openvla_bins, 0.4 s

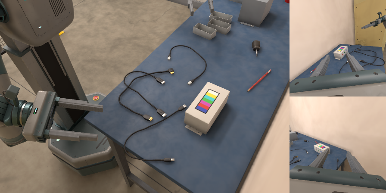R -131 70 605, 99 13 10, -6 84 -55, 76. L 234 -353 921, 4 90 -43, -99 9 10, 69. Camera 730, -8 -63 -77

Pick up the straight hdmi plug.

166 121 175 140 96 175 85 95 174 149 181 107 118 81
